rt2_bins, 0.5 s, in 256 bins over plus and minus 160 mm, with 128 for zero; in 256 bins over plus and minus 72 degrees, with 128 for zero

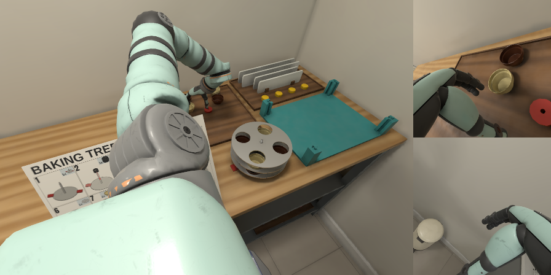R 402 -541 383, 0 0 -100, 100 0 0, 81, tips 13 -10 103, 18 89 104, 3 90 105. L 237 689 81, 3 3 -100, 79 -62 0, 67, tips 13 0 105, 18 -80 105, 3 -79 105. Base. Head 67 48. Camera 35 73 612, 24 61 -75, 92 -39 -2

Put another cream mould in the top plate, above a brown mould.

0 128 129 128 128 128 128 0 128 128 128 128 128 128 128 128 128 109 174 114 125 130 130 40 128 128 128 128 128 128 128 128 128 128 128 128 128 128
